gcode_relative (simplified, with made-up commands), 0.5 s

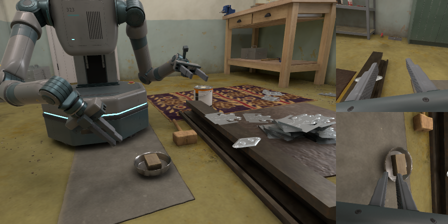R 562 104 163, -20 58 -79, 20 81 55, 19. L 383 482 344, 98 8 -20, 12 -97 23, 67. Camera 1302 149 483, -94 19 -30, 21 98 -4

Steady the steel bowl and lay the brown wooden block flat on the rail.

T1 G91 G1 X6.7 Y34.9 Z-49.9 A-11.5 B-10.3 C22.0 S19.0
T2 G91 G1 X0.0 Y-0.4 Z-0.4
